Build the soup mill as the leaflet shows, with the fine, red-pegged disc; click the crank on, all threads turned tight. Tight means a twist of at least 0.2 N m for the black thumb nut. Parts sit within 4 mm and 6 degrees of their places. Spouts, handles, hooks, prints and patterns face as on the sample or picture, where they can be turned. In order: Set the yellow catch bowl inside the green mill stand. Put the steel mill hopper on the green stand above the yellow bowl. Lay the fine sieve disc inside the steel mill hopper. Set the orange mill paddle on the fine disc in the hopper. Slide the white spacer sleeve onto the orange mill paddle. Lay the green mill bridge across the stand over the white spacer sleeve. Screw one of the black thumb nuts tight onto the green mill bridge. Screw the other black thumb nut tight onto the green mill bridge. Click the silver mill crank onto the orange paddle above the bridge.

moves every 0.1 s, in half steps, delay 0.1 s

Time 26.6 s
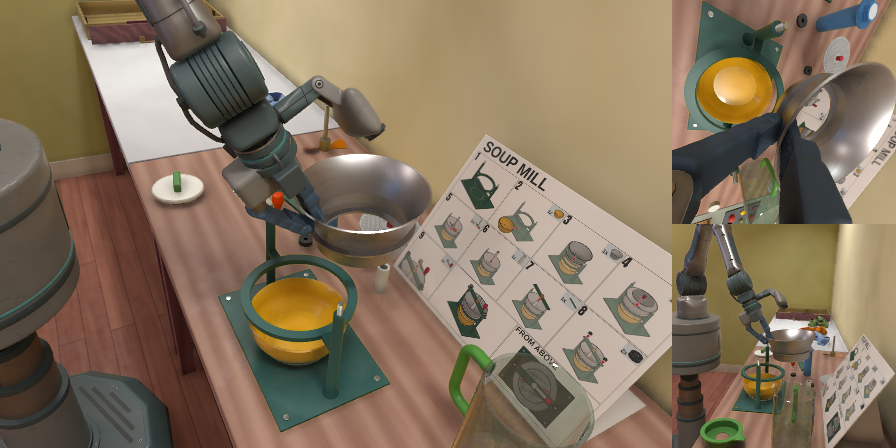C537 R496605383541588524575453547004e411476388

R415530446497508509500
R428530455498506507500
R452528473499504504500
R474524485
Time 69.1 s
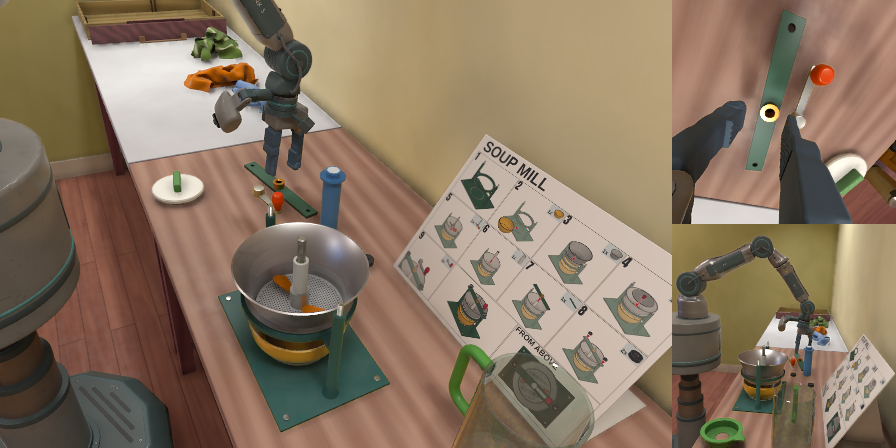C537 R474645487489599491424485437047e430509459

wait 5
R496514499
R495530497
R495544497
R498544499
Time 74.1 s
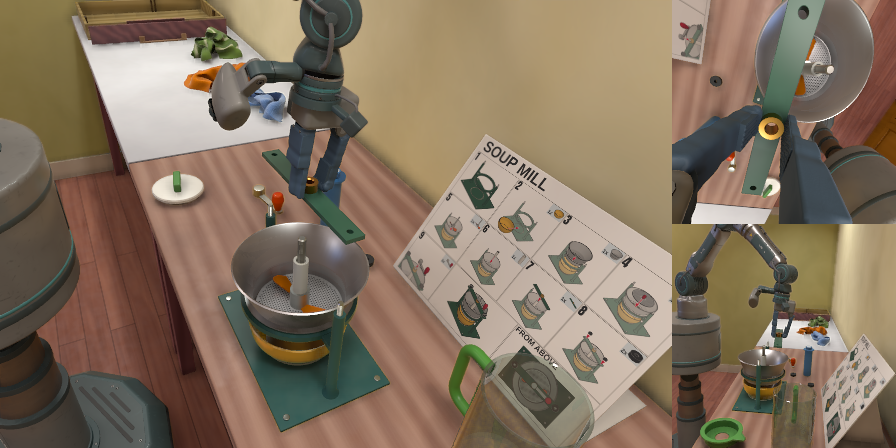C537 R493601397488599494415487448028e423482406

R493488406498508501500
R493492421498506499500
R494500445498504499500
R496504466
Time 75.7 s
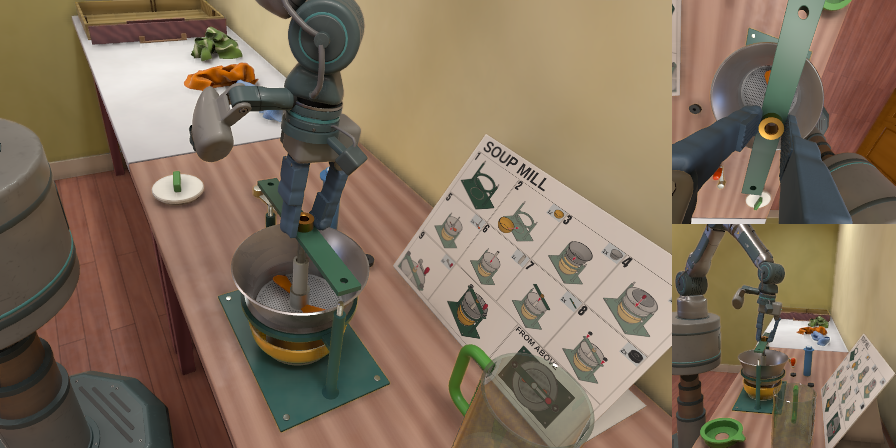C537 R492601379488599493413486453028e423483397

R496506499502500493500
R496506499503500497500
R498508499
R498508499
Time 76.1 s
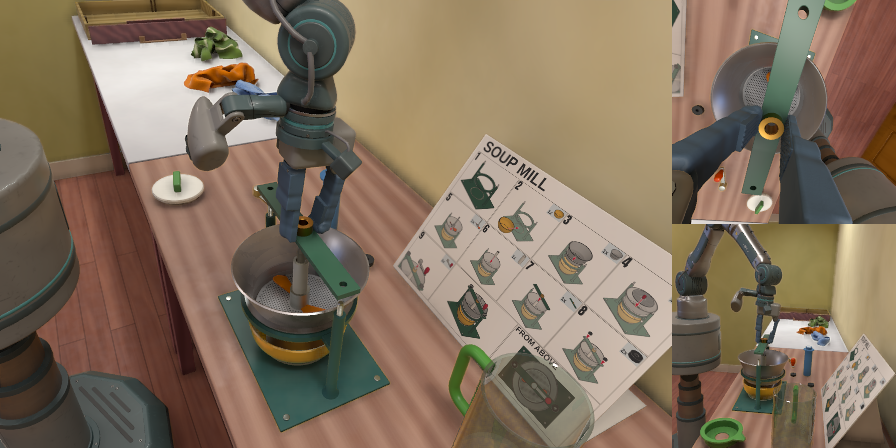C537 R492603379491600495412490453028e422482397

R498508501
R498506501
R496508499
R496508499
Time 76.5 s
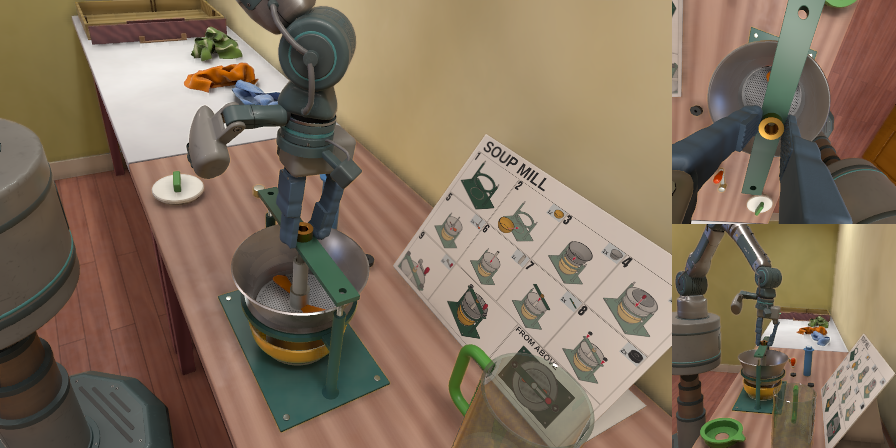C537 R492606379491599495413490453028e424484396

R498508499
R498506501
R498508501
R496508499
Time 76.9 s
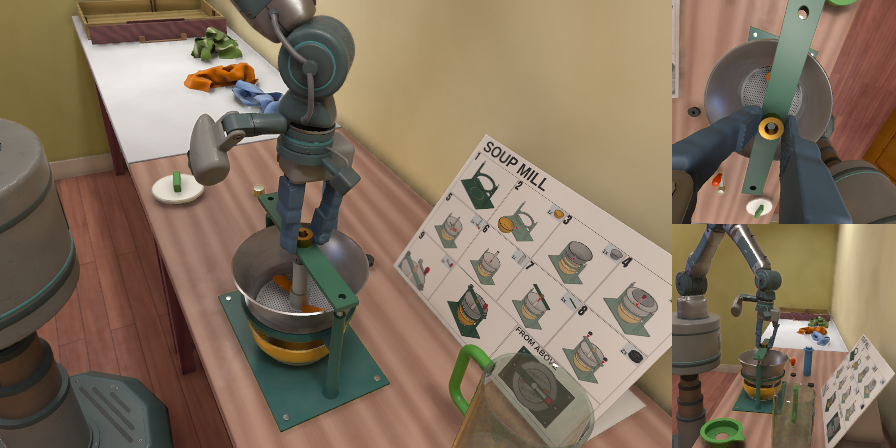C537 R492608379491600495412490453028e425485396

R496508499
R498506499
R498506501
R498508501
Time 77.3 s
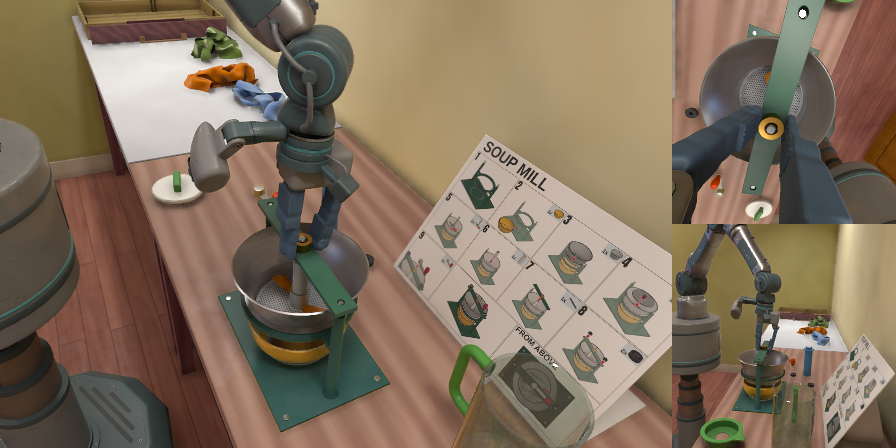C537 R492610379491600495413490453028e426486396

R496508501
R496508499
R498506499
R498504499
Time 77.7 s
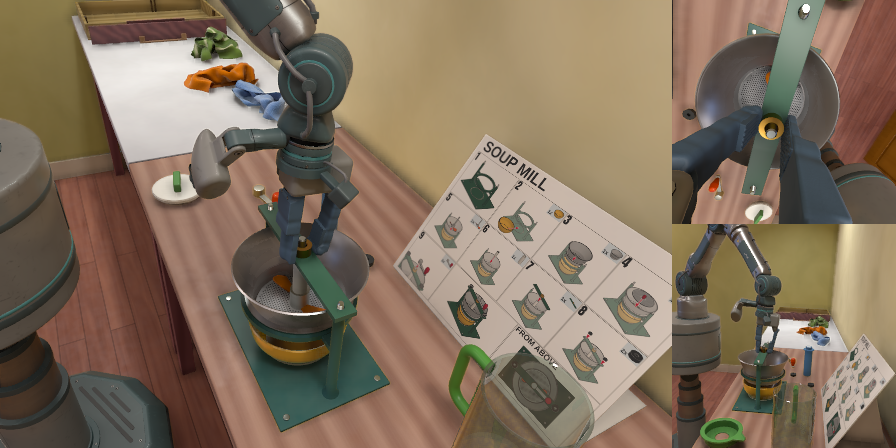C537 R492612379491600495412490453028e427487396

hold
hold
R496498501499500498513
hold
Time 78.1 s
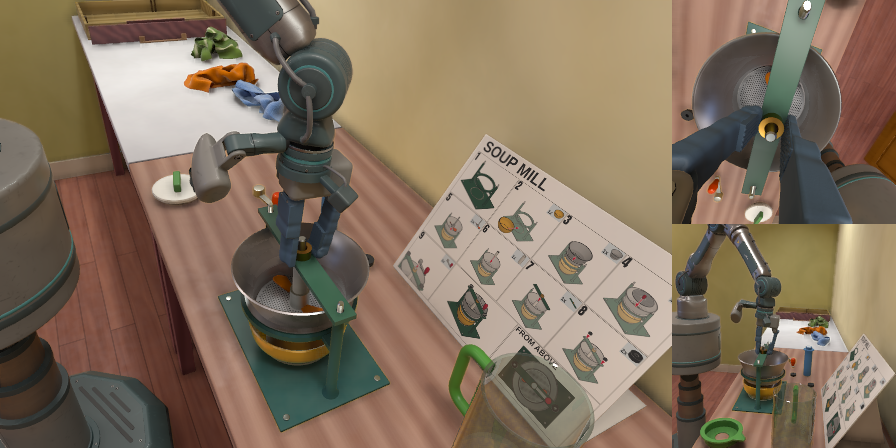C537 R492613379492600495412490453030e427487395

hold
hold
hold
hold
R494472500
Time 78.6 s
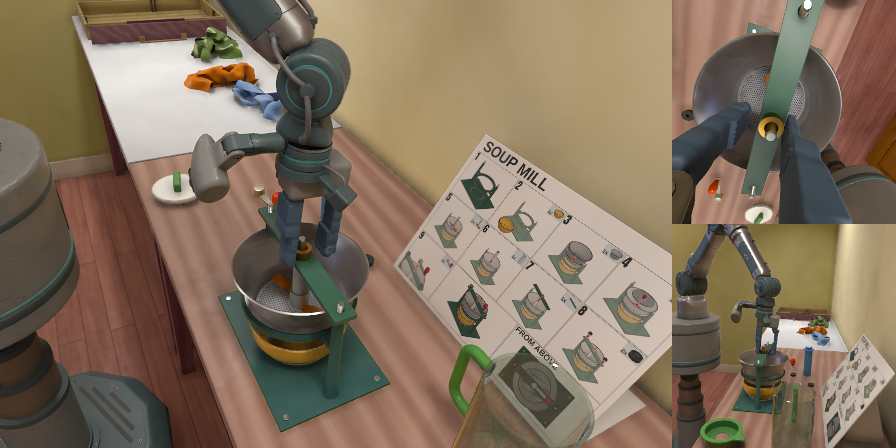C537 R492614379492600495412491453042e427487396

R489450505499504498500
R480448529498522488500
R470466559497540478500
R473480583501552468500
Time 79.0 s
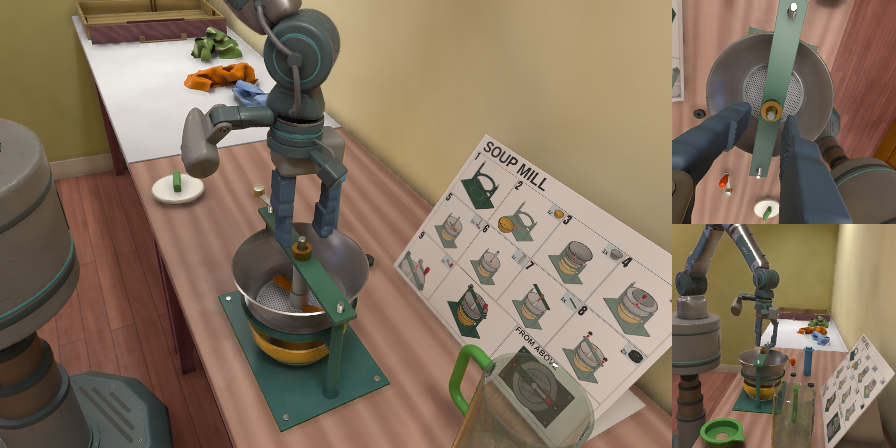C537 R489606385499600495406497466042e418479400

R486488592505556467503
R516494593512560469503
R545498593517562472500
R564502594520566477500
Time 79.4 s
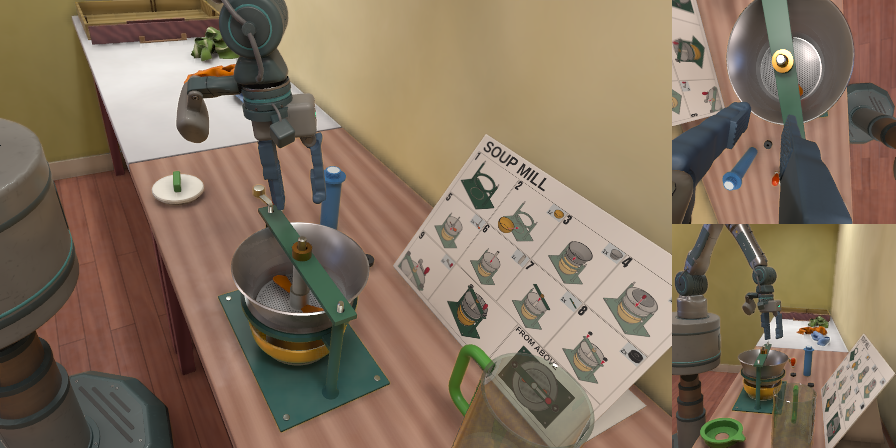C537 R491604404520598496402520508045e412473408

R569508590524568482500
R569530577526572488500
R569554563525576494500
R565576549526578505500
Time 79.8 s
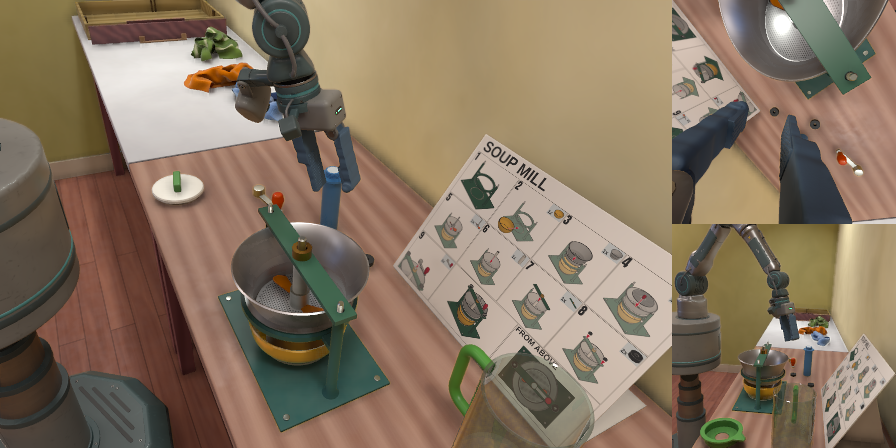C537 R506611420527596499422522558045e422481415

R561582542524580510500
R557584535519580515500
R552582532516576518500
R548578527513574521500
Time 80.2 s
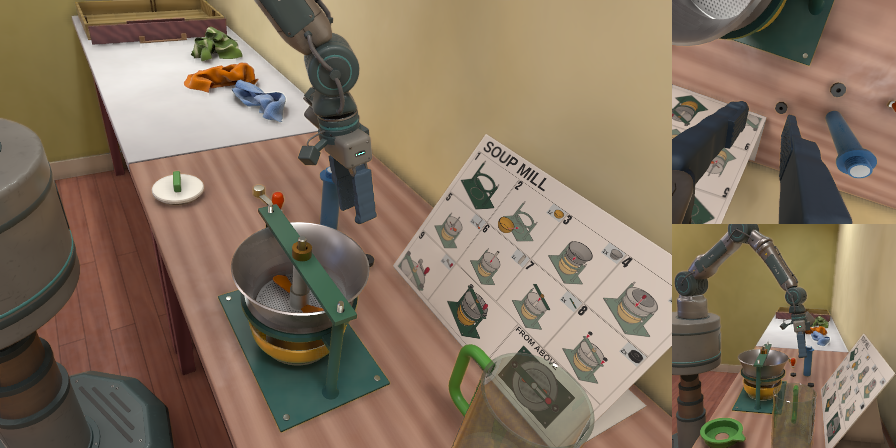C537 R518628428516599500464506593045e438499420

R543574525509570522500
R534566523504560520500
R524560518503546516500
R514546511500526508500
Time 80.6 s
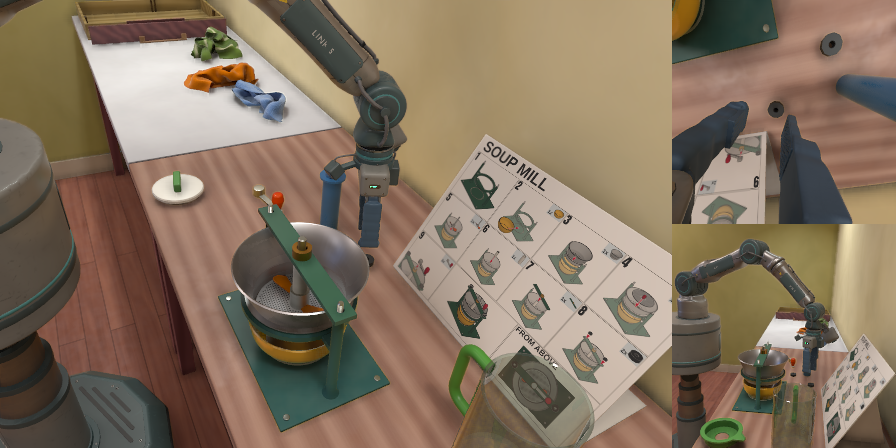C537 R526642433501600500507500600045e449521423

R505532503
R501514502
hold
hold
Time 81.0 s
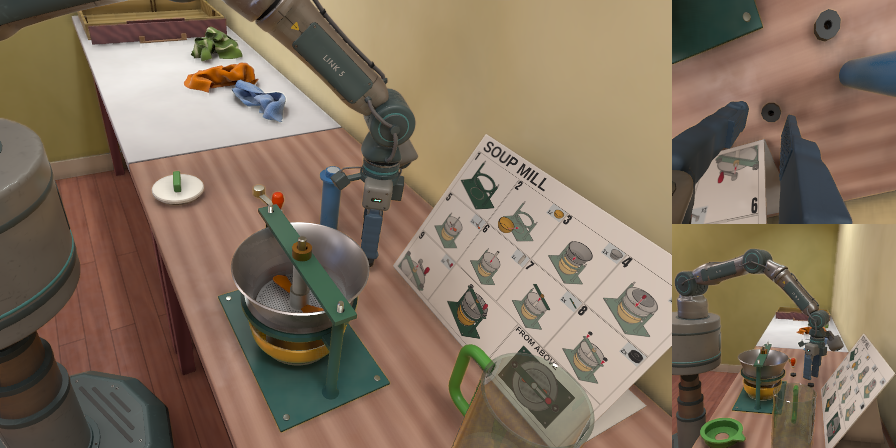C537 R527647434500600499511501599045e451526423

hold
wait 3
R498512499
R497528497502502499500
R496540495
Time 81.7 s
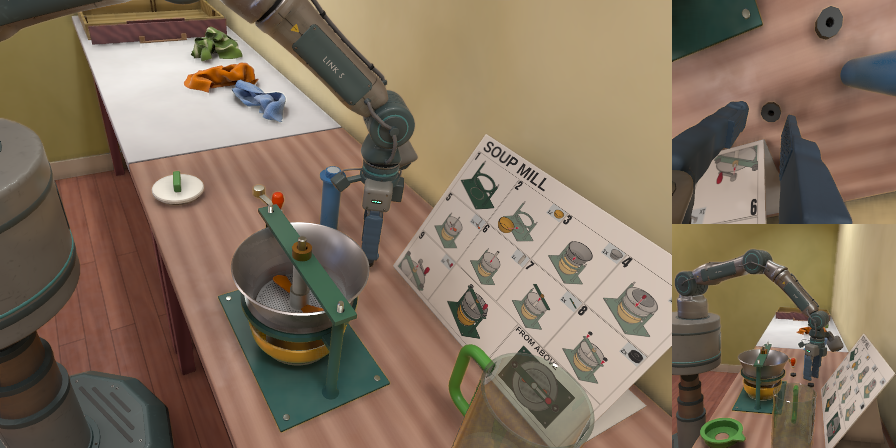C537 R527649434500600500511500599045e451527423

R496540495
R496530493
R496520493
R496506495
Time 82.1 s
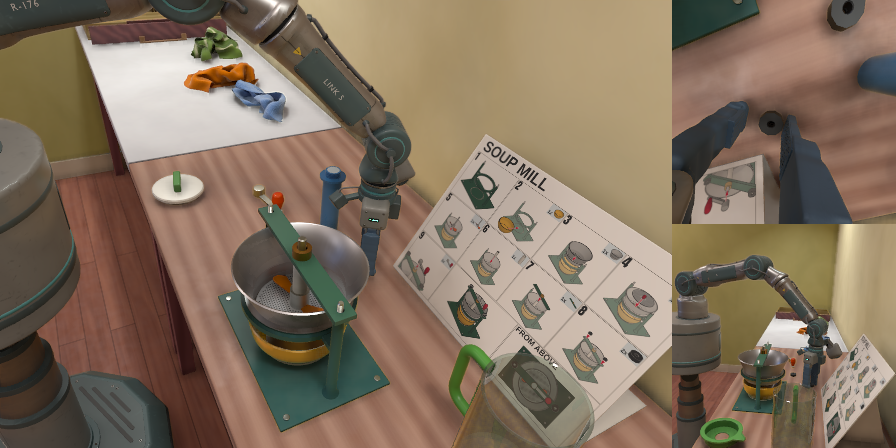C537 R527657432500600500512500599045e453533422

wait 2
R498498499500500500460
R498498499500500500460
R498498499500500500460
R498498499500500500460
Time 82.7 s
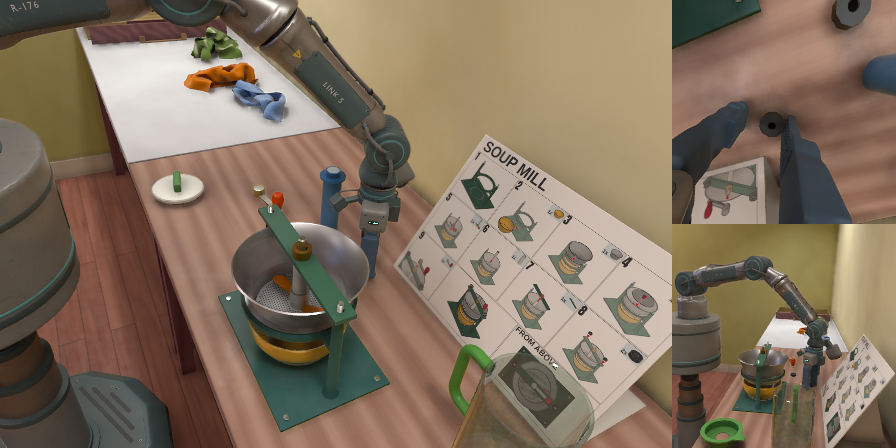C537 R527658432500600501512500599040e453533422

hold
hold
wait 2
R497474497500498500500
R495448491500492500500
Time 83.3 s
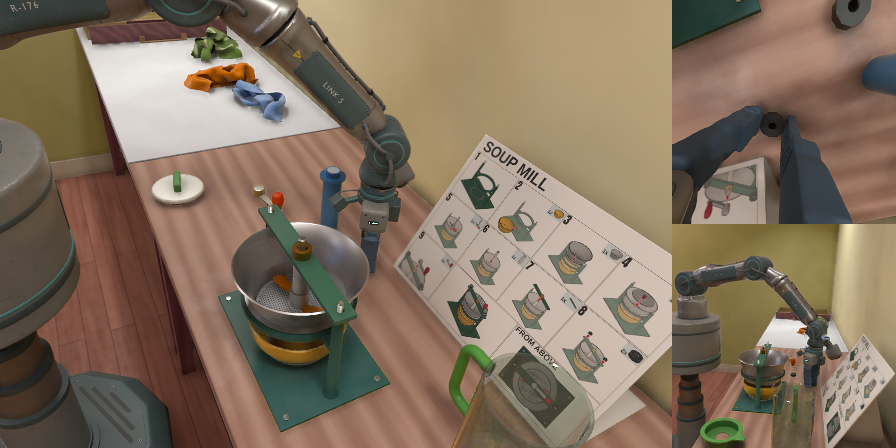C537 R527657432500600501512499599028e453532422

R494416479499468498500
R488402466500442500500
R489392457500428500500
R488394453501424502500
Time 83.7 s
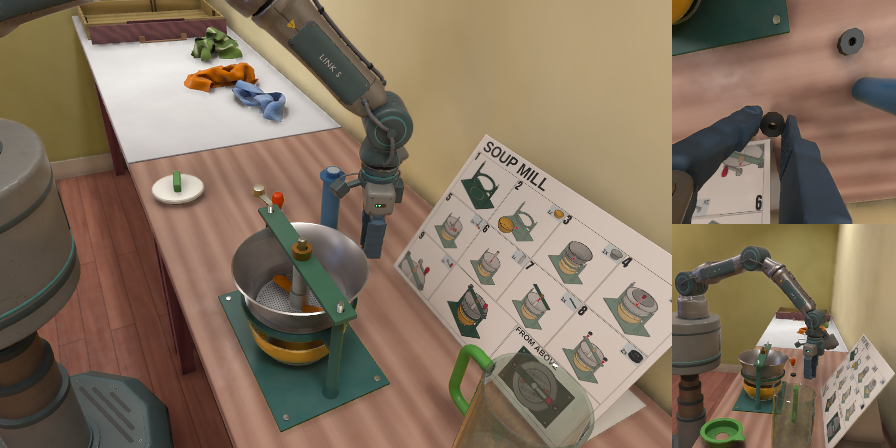C537 R526641427501600501483499599028e448517418

R488396453498424501500
R487398450498426501500
R483402443498428501500
R481412431499428502500
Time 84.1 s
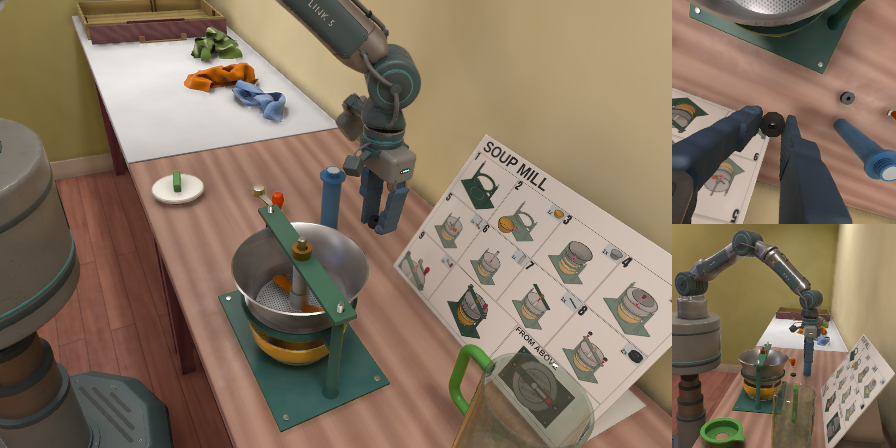C537 R524620417501600501435500576028e441504412

R475434418500430500500
R474456406500434500500
R467476397498436501500
R464484394498436501500
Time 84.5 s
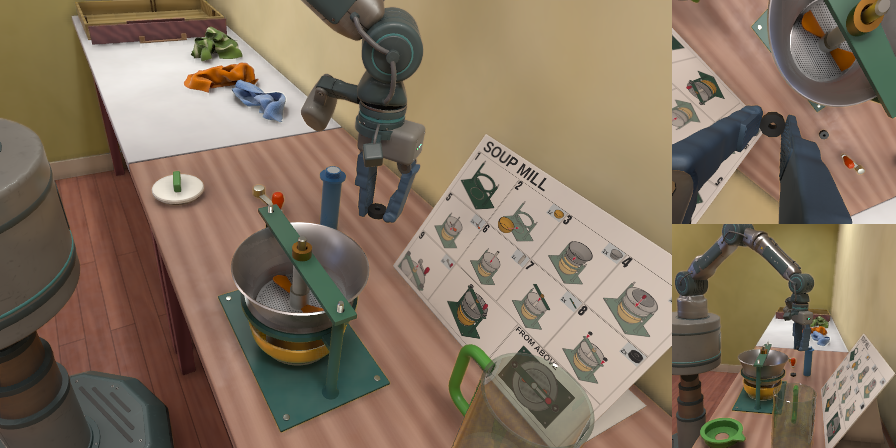C537 R519608399501600501407500536028e436496403

R459488393498436501500
R460484395498436501500
R460484395498438501500
R459486400498440501500
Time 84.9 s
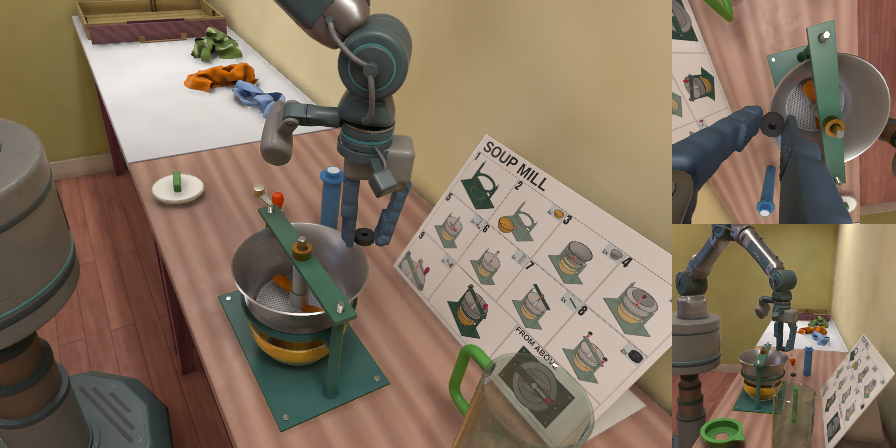C537 R512606378500600501400500491028e431492392

R462490409498444499500
R469496424498454499500
R477504446498470501500
R486508467498486501500
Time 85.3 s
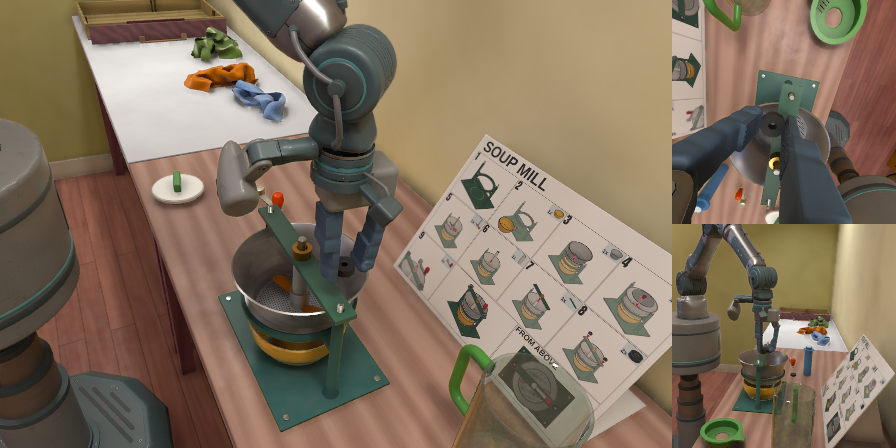C537 R505605360500600500410500456028e428491385

R492506486
hold
R496498501500500500500
hold
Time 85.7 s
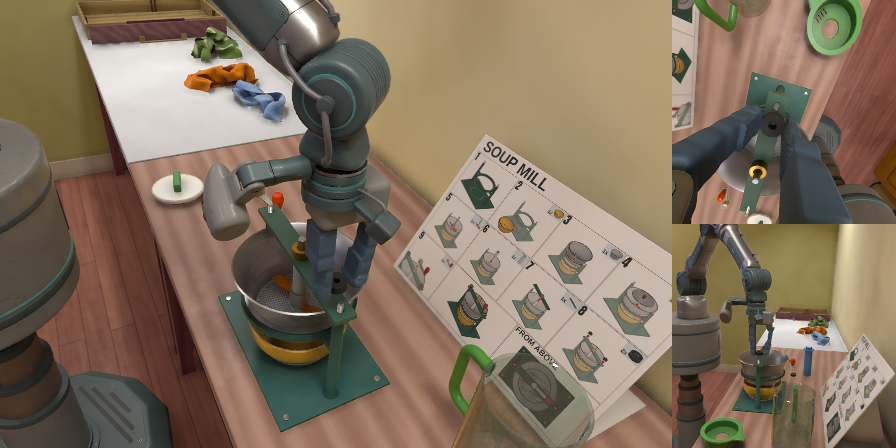C537 R504606357500600500412500453028e428492384

hold
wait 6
R502498493500496500500
R506500486500492500500
R507504481500486500500
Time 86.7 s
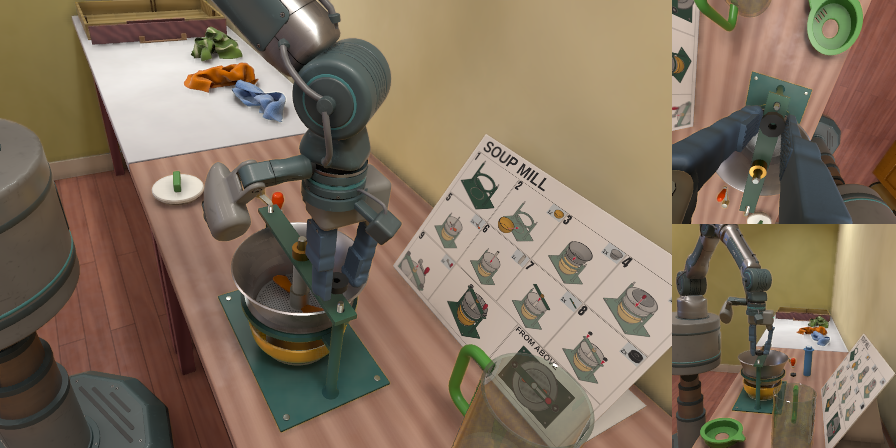C537 R505606356500600500413500451028e429493383

R507506483499480498500
R503508489499476498500
R500508494500472500500
R499506496500470500500
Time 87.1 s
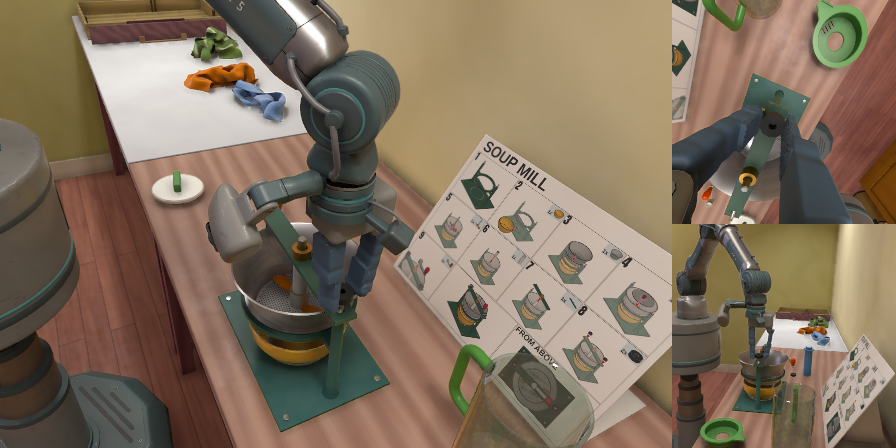C537 R506609354500600500421500439028e430495382

R501504498500470500500
R499504498499472498500
R499506498499472498500
R499510496500470500500
